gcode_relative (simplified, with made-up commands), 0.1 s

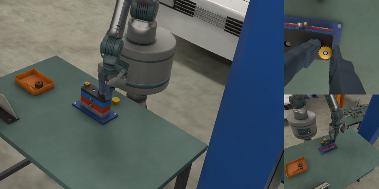R 444 295 121, -1 0 -100, -5 100 0, 23. Base. Camera 1369 1477 1170, -57 -60 -56, -77 62 12

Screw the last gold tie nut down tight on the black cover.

G91 G1 X2.1 Y-1.0 Z0.0 A-0.4 B-0.1 C-12.6 S0.4
